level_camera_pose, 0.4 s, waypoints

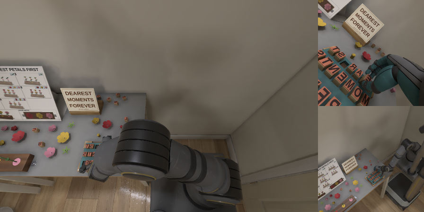R -236 685 218, -12 98 16, -9 -17 98, 15, tips 13 25 104, 20 53 105, 5 52 105. Base. Head 1 57. Camera 737, 0 84 54, 100 0 0
R441671304488598516491483598015t500500500i500500500m500500500 B500500500 E500500

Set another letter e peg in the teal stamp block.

R440673305499600503490497599001t500513496i499494498m500492497
